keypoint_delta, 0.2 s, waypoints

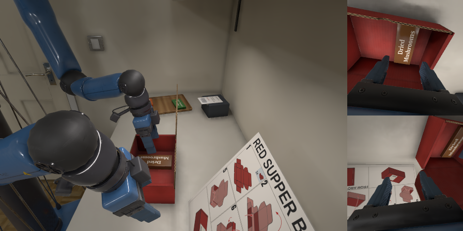R -56 346 250, 35 89 28, -31 -17 93, 64. L -74 417 521, 21 98 -1, 5 0 100, 70. Base. Camera 518, 0 51 86, 100 1 0

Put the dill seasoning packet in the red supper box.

R500500500 L502476530507499499493502500 B500500500
